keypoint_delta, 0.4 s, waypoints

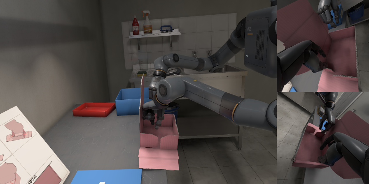R 76 335 1046, -7 99 -10, -39 -12 -91, 13, tips 16 24 123, 25 63 124, 6 44 68, -13 41 61. L 39 363 863, -7 99 12, 56 14 -82, 9, tips 16 -30 123, 25 -66 125, 6 -44 67, -13 -42 61. Base. Camera 469, -2 25 97, 100 7 0

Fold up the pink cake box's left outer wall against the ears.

R471540444477499488469489484t500499500i500505502m500499507r500499505 L514460450518501502499496521t501510500i500494500m500500507r500501505 B500500501
